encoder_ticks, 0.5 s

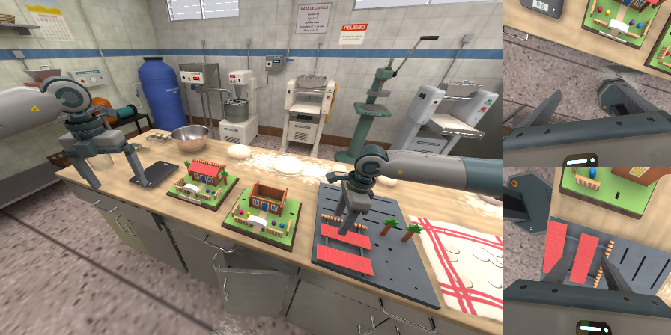R joints 98 66 -102 123 -90 84 -14, 488 -353 94, 0 0 -100, 95 -32 0, 69. L joints 105 57 -89 102 -79 102 -134, 575 365 252, 0 0 -100, 0 -100 0, 128. Torso joints 751. Base. Camera 143 -8 593, 81 -7 -58, -9 -100 0
3162,2797,889,3450,1023,3003,1886,69,3247,2696,1039,3210,1153,3209,528,128,751,0,0,2048

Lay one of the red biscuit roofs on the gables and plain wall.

3122,2845,872,3467,974,2977,1947,69,3247,2695,1039,3209,1152,3209,528,128,751,0,0,2048
